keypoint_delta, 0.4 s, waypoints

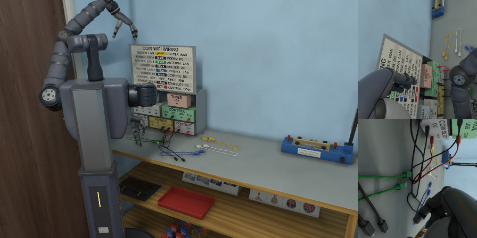R -280 763 1796, 15 70 -70, 98 0 21, 12, tips 15 28 125, 15 66 125, 7 43 74, -10 40 66, -21 40 59. L -313 149 1768, -17 97 15, -98 -15 -15, 96, tips 15 12 123, 21 -106 124, 4 -106 125, -13 -107 122, -28 -104 102. Base. Camera 1599, -1 35 94, 100 3 0

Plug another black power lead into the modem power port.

R507557484486512513496512511t500500500i499500500m500500500r500500500l500500500 L500500500t500500500i500500500m500500500 B500500500
